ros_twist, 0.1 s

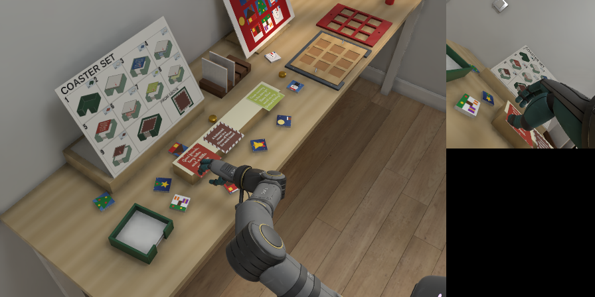R 618 -87 99, 56 14 -82, 80 20 57, 25, tips 13 21 104, 18 59 105, 4 58 105. Base. Camera 30 374 1094, 49 -43 -76, -66 -75 0

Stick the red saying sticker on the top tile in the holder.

twist: {linear: {x: 0.053, y: -0.202, z: -0.005}, angular: {x: 0.01, y: 0.01, z: -0.17}}
gripper: {position: 0.026}
thumb: {thumb_x: 0.000, thumb_y: 0.000, thumb_z: 0.000}
index: {index_x: 0.000, index_y: 0.000, index_z: 0.000}
middle: {middle_x: 0.000, middle_y: 0.000, middle_z: 0.000}
cmd_vel: {linear: {x: 0.000, y: 0.000}, angular: {z: 0.00}}
